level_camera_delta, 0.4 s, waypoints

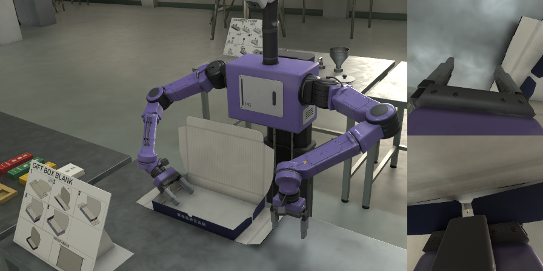R -154 956 1426, 67 56 -49, 59 0 80, 80. L 212 941 1168, 2 100 -2, -82 2 58, 92. Base. Camera 1776, -3 44 90, 100 8 0

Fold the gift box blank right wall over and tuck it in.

R499512502500499502501 L470485520500501500502 B500500500
